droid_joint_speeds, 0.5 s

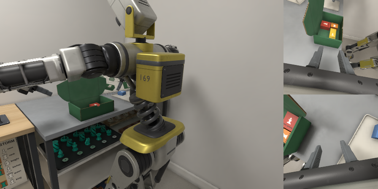R joints 98 63 -111 107 -93 52 4, 481 -244 915, 31 26 -91, 65 -76 1, 50. L joints 61 69 -65 91 -46 73 -80, 437 245 982, 0 -82 -57, -100 0 0, 40. Torso joints 411. Base. Camera -428 494 1217, 65 -71 -29, -73 -68 3

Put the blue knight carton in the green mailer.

[-0.18, -0.18, 0.07, -1.07, 0.32, -0.08, -0.17, 0.55, 0.00, 0.00, 0.00, 0.00, 0.00, 0.00, 0.00, 0.64, -0.001, 0.000, 0.000, 0.000]
